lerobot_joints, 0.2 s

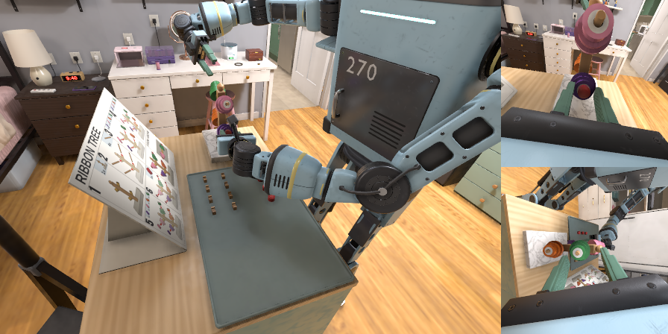R joints 83 83 -87 67 149 -106 -27, 325 -510 265, -17 87 -46, -12 45 89, 54. L joints 46 -8 -60 61 104 -47 94, 365 -266 122, -19 -96 -19, -98 20 -6, 34. Torso joints 509. Base. Camera 637 368 530, -39 -68 -62, -88 47 4
{"right_j1.pos": 82.7, "right_j2.pos": 82.7, "right_j3.pos": -87.2, "right_j4.pos": 66.9, "right_j5.pos": 148.9, "right_j6.pos": -106.5, "right_j7.pos": -27.4, "right_grip.pos": 49, "left_j1.pos": 45.9, "left_j2.pos": -8.4, "left_j3.pos": -59.6, "left_j4.pos": 61.1, "left_j5.pos": 103.6, "left_j6.pos": -46.8, "left_j7.pos": 94.3, "left_grip.pos": 31, "t1.pos": 509.4, "forward.pos": 0.0, "left.pos": 0.0, "turn_left.pos": 0.0}

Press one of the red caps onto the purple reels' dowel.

{"right_j1.pos": 82.6, "right_j2.pos": 82.7, "right_j3.pos": -87.2, "right_j4.pos": 66.8, "right_j5.pos": 148.9, "right_j6.pos": -106.5, "right_j7.pos": -27.4, "right_grip.pos": 49, "left_j1.pos": 46.0, "left_j2.pos": -8.4, "left_j3.pos": -59.6, "left_j4.pos": 60.9, "left_j5.pos": 103.7, "left_j6.pos": -46.9, "left_j7.pos": 94.3, "left_grip.pos": 34, "t1.pos": 509.5, "forward.pos": 0.0, "left.pos": 0.0, "turn_left.pos": 0.0}
